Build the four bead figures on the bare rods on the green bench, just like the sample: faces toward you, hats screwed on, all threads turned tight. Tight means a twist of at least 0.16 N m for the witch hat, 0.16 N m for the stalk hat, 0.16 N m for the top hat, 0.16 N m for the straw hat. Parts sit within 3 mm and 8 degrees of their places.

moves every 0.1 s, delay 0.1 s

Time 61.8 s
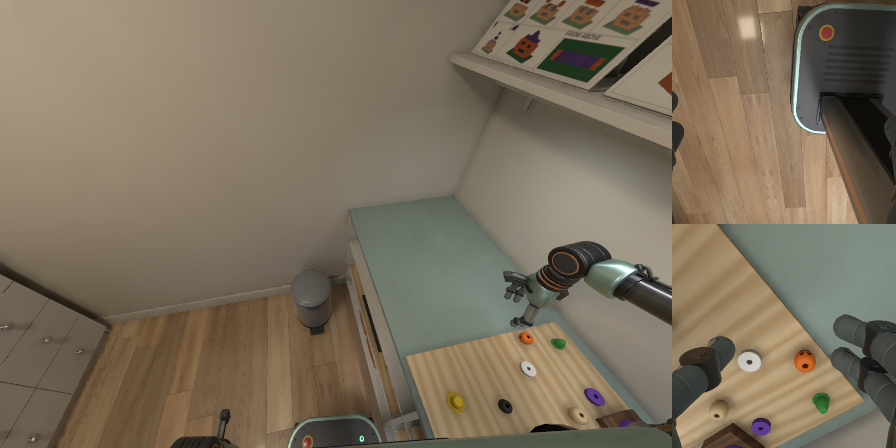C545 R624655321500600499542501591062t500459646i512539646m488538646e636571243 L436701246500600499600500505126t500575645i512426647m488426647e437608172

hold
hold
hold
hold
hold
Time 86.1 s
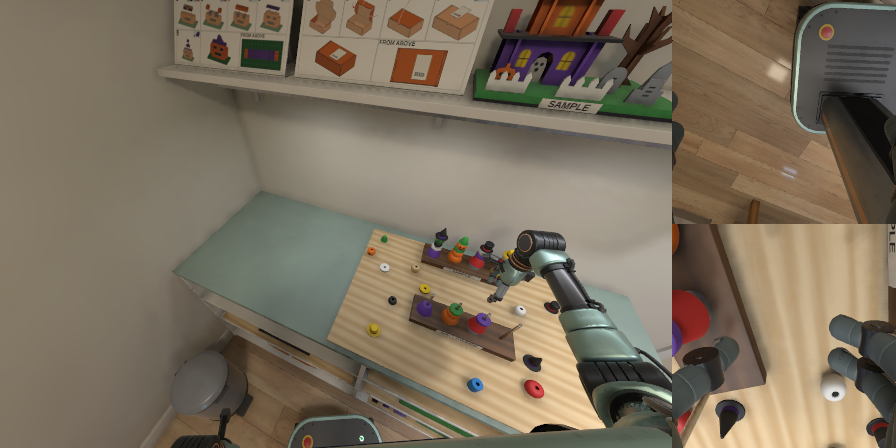C544 R626669345499600500555500583057t500462645i512536647m488536646e611608266 L434701249499600500600501505126t500575645i512426647m488426647e436609178

B511536559
B511536559
B509530550
B507522537
B503510520
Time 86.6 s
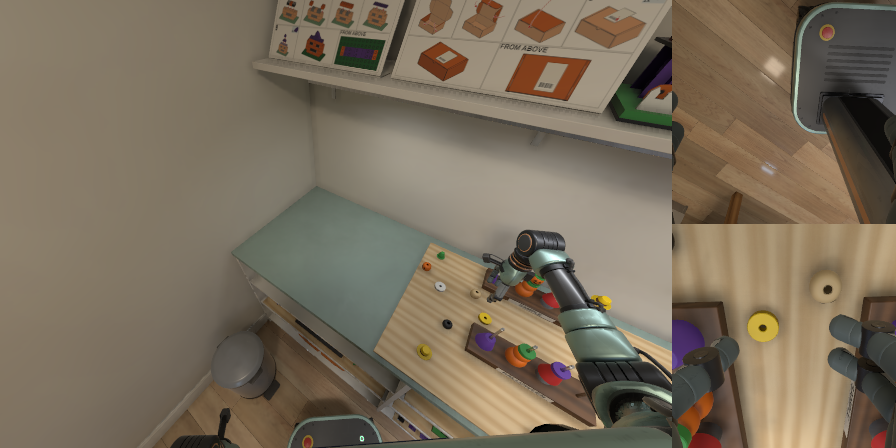C544 R628668344500600500555500583057t500462645i512536647m488536646e616608264 L437702247500600500600500505126t500575645i512426647m488426647e440609176

B504504512
B510506521
B519514539
B526521552
B529524558
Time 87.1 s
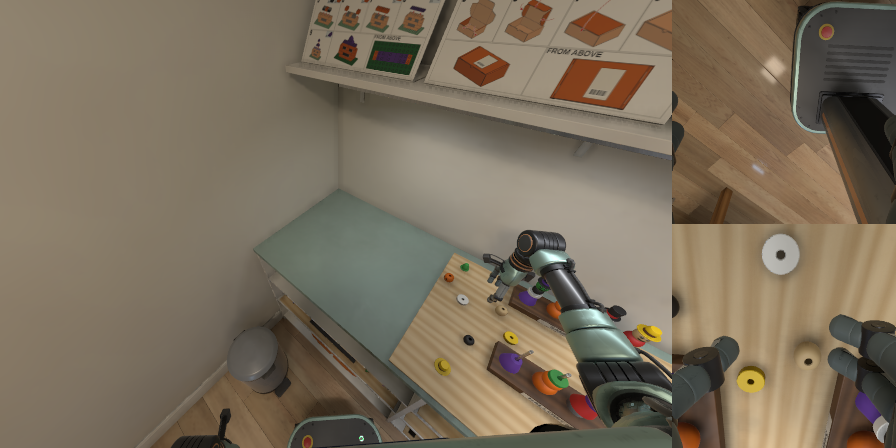C544 R625668346499600501555500583057t500462645i512536647m488536646e611608265 L434701249499600501600501505126t500575645i512426647m488426647e435609178

B528523556
B523518547
B515512531
B505505513
hold
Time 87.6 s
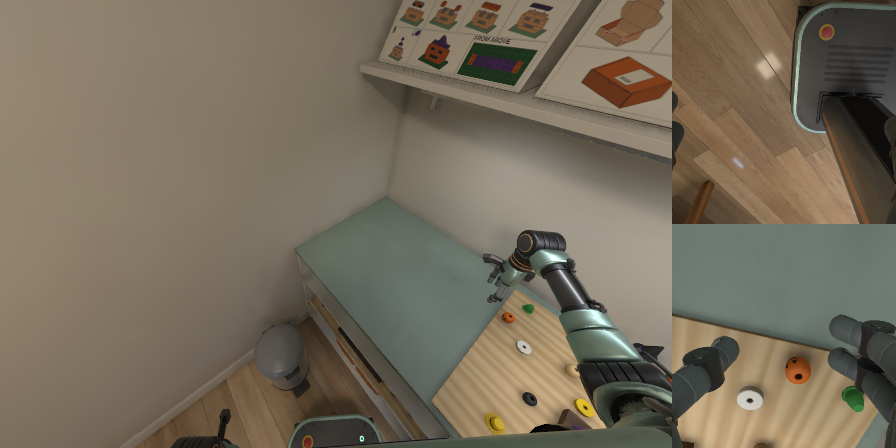C544 R627668344500600500555500583057t500462645i512536647m488536646e614607264 L436702247500600500600500505126t500575645i512426647m488426647e439608174

hold
hold
hold
hold
hold
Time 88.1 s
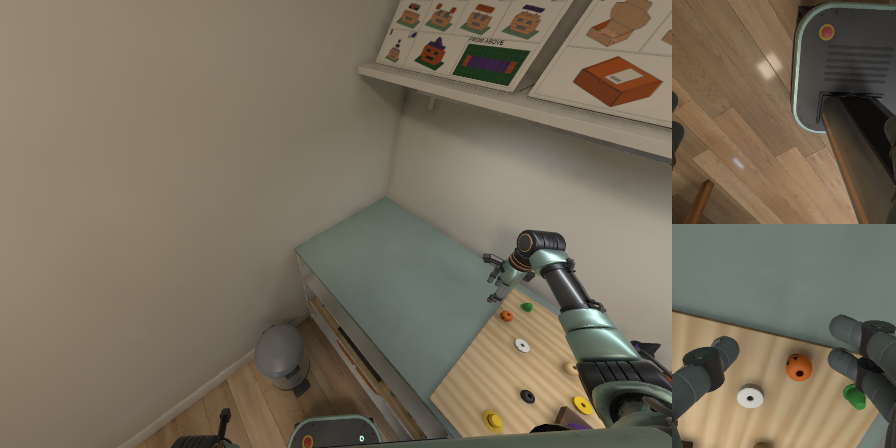C544 R627668345500600500555500583057t500462645i512536647m488536646e611608267 L436702248500600500600500505126t500575645i512426647m488426647e438609176

hold
hold
R508505495500508500500
R516513492500516500500
R524520489500523500500
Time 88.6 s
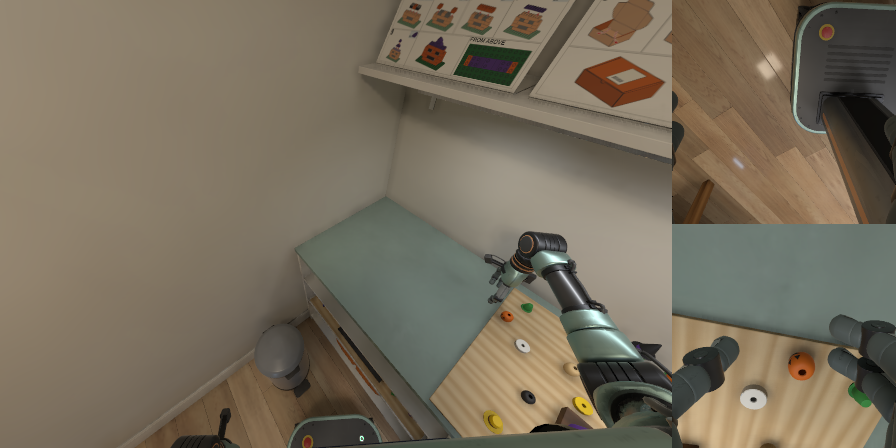C544 R629670344500600500562500578057t500462645i512536647m488536646e612607267 L436702248500600500600500505126t500575645i512426647m488426647e438609177

R529523487500528499500
R531525486500531499500
R530524486501530500500
R525520488501525500500
R519515491500519499500
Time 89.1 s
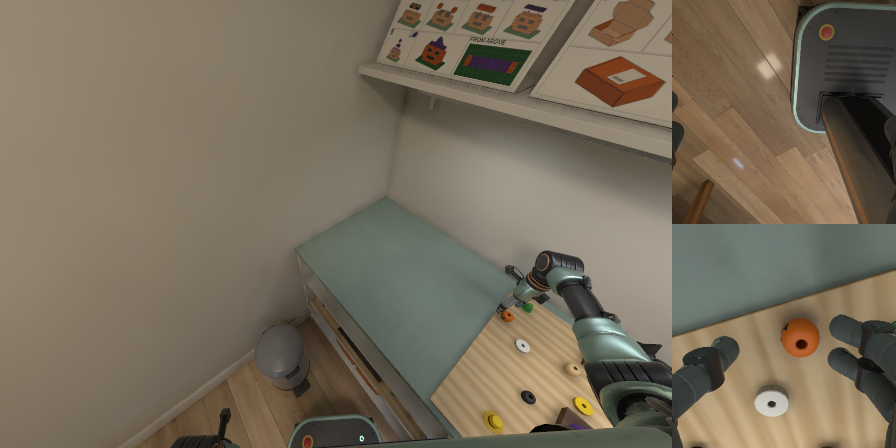C544 R645683337499600500593501537057t500462645i512536647m488536646e613606267 L436702248500600500600500505126t500575645i512426647m488426647e437609176

R509507495500510499500
R502501498500503499500
hold
hold
hold
hold
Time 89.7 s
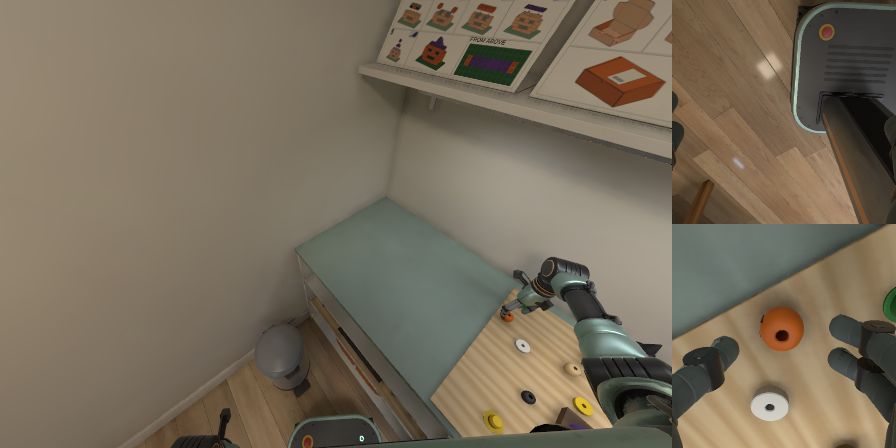C544 R649686336500600500597500525057t500462645i512536647m488536646e613606268 L436702248500600500600500505126t500575645i512426647m488426647e438609176

R499500499500486500500
R499501498500472500500
R499502497500464500500
R498502497500460500500
R498502497500463500500
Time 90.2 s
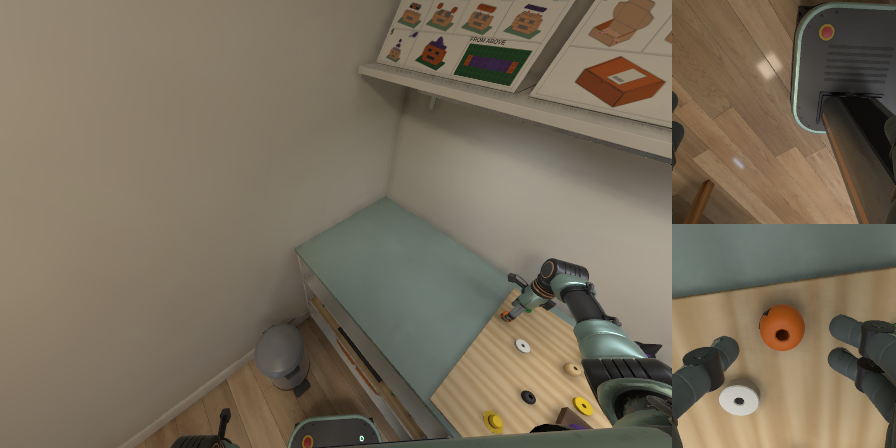C544 R649687335500600500578500562057t500462645i512536647m488536646e613606268 L436702248500600500600500505126t500575645i512426647m488426647e438609176

R499502498500470500500
R499508499500482500500
R499514499
R499515499500499500500
R499511500
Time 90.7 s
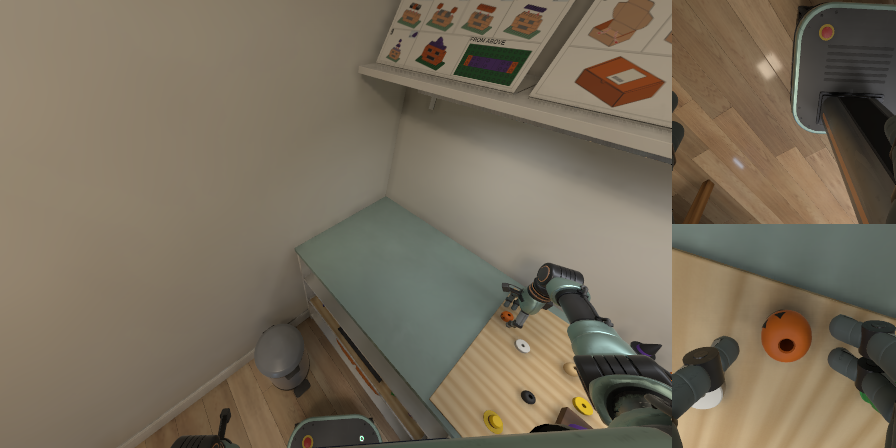C544 R648693334500600500551500586057t500462645i512536647m488536646e611607269 L436702248500600500600500505126t500575645i512426647m488426647e438609176

R499506500
R500502499
hold
hold
hold
Rt500508500i500492500m500492500
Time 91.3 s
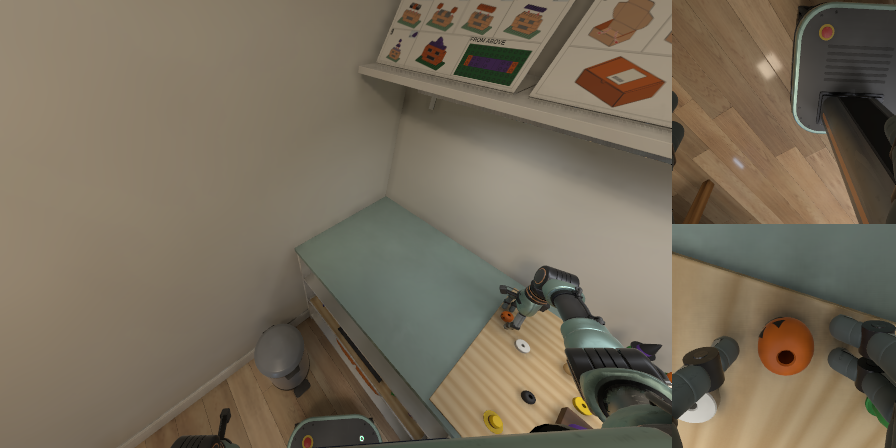C544 R649695335500600500551500586057t500462645i512536647m488536646e609607272 L436702248500600500600500505126t500575645i512426647m488426647e438609176

Rt500512500i500488500m500488500
Rt500512500i500488500m500488500
Rt500511500i500489500m500489500
Rt500506499i500495499m500496499
Rt500500501i500499500m500498500
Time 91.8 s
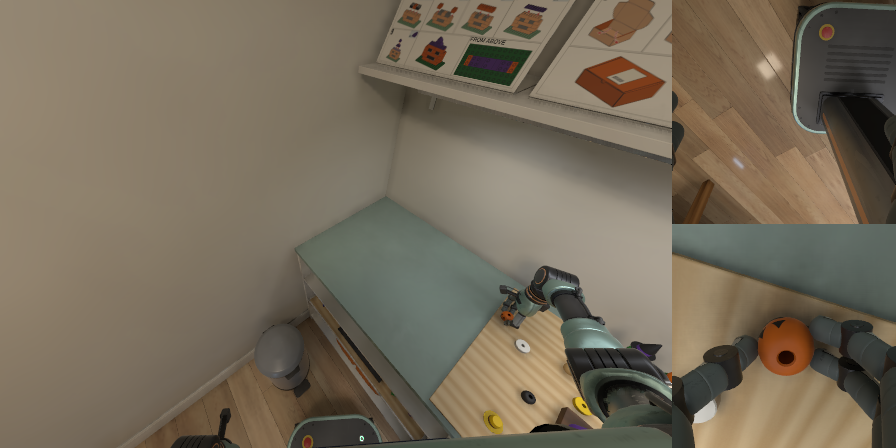C544 R649695335500600500551500586031t500475645i512524647m488524646e609607272 L436702248500600500600500505126t500575645i512426647m488426647e438609176

Rt500505499i500495499m500497500
Rt500514496i500489497m500490498
Rt500522491i500483494m500485495
Rt500520492i500484495
Rt500518493m500487496
